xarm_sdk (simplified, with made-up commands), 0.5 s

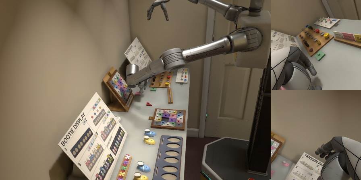R 625 -11 518, 5 0 -100, 100 0 5, 104, tips 9 -10 133, 25 112 135, 7 113 135, -11 113 131. L 690 165 65, -2 -5 -100, 4 100 -5, 14, tips 16 -29 122, 18 -73 124, 7 -47 80, -11 -44 71. Camera 195 1583 880, 32 -82 -47, -94 -33 -6
right.set_servo_cartesian([624.7, -11.1, 518.4, 176.9, 0.0, 90.1])
right.set_gripper_position(850)
right.move_thumb(8.8, -9.9, 133.1)
right.move_index(24.9, 112.2, 134.9)
right.move_middle(6.5, 112.7, 135.3)
right.move_ring(-11.4, 113.1, 131.3)
left.set_servo_cartesian([690.0, 165.5, 65.1, -176.9, -0.9, 177.8])
left.set_gripper_position(118)
left.move_thumb(16.1, -29.2, 122.3)
left.move_index(17.7, -72.6, 123.8)
left.move_middle(6.5, -47.0, 79.9)
left.move_ring(-10.6, -43.5, 71.1)

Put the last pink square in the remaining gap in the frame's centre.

right.set_servo_cartesian([624.7, -11.8, 518.3, 177.0, 0.0, 90.1])
left.set_servo_cartesian([751.3, 111.5, 32.8, -176.6, 0.1, 208.9])
left.set_gripper_position(117)
left.move_thumb(16.3, -29.8, 122.3)
left.move_index(17.7, -72.4, 123.8)
left.move_middle(6.5, -47.1, 80.1)
left.move_ring(-10.6, -43.5, 71.2)
